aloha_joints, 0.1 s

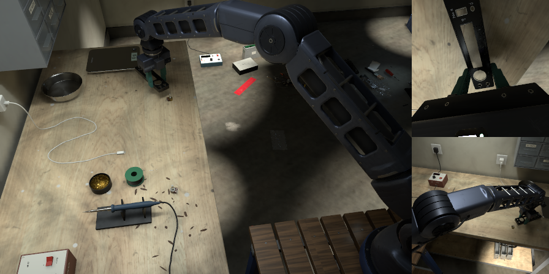R joints -33 57 11 56 -10 68 12, 892 506 55, 0 0 -100, 51 -86 0, 46. Camera -109 461 823, 67 -9 -74, -14 -99 0
[-0.578, 0.995, 0.184, 0.980, -0.169, 1.181, 0.207, 0.42]

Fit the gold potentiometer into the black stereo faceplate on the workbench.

[-0.576, 0.975, 0.185, 1.021, -0.168, 1.163, 0.211, 0.32]
